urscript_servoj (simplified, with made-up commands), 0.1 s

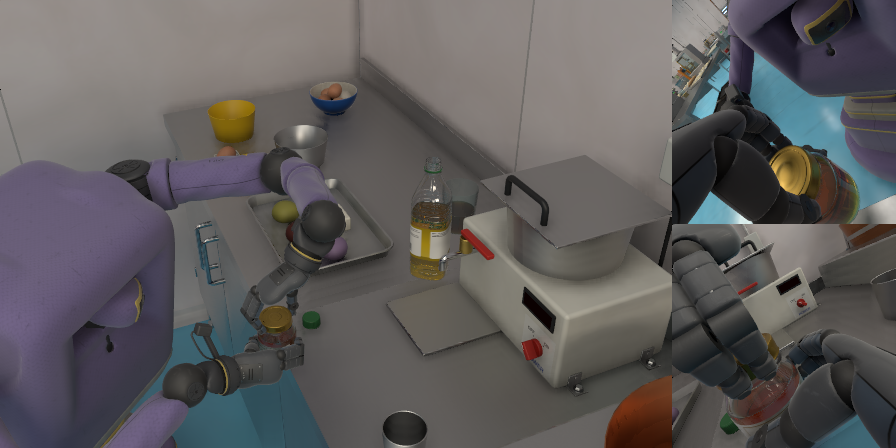R joints 61 24 -62 112 -142 39 -84, 505 85 78, -15 92 -36, 99 17 0, 61, tips 19 -2 106, 26 75 107, 7 75 107. L joints 107 28 -83 82 129 -87 -69, 500 91 135, 0 -1 -100, 59 81 -1, 50, tips 22 -5 106, 26 -71 107, 7 -71 107. Torso joints 236. Camera 1016 -771 978, -35 76 -55, 92 39 -4
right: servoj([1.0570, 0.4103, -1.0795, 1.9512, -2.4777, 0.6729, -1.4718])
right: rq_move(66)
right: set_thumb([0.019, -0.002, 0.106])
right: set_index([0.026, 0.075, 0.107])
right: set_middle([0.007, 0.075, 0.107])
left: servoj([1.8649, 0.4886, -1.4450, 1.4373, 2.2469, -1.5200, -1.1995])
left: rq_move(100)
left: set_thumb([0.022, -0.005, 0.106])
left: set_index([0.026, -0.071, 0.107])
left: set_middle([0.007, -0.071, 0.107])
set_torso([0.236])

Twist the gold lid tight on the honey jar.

right: servoj([1.0700, 0.4168, -1.0923, 1.9462, -2.4471, 0.6509, -1.4951])
right: rq_move(112)
right: set_thumb([0.015, 0.029, 0.105])
right: set_index([0.026, 0.053, 0.103])
right: set_middle([0.007, 0.063, 0.106])
left: servoj([1.8620, 0.4803, -1.4429, 1.4222, 2.2502, -1.5400, -1.2256])
left: rq_move(145)
left: set_thumb([0.009, -0.037, 0.099])
left: set_index([0.026, -0.049, 0.101])
left: set_middle([0.008, -0.058, 0.105])
